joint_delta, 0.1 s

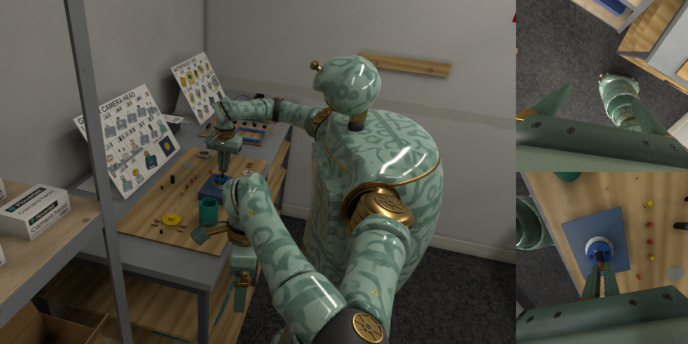R joints 72 65 -57 123 132 -129 28, 410 -301 961, 0 0 -100, 96 -29 0, 8. L joints 109 70 -85 138 143 -119 109, 341 271 1021, 0 0 -100, -1 -100 0, 110. Torso joints 286. Base. Camera 359 801 1586, -5 -87 -50, -100 2 8

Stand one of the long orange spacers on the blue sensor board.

R490501502502488507495498
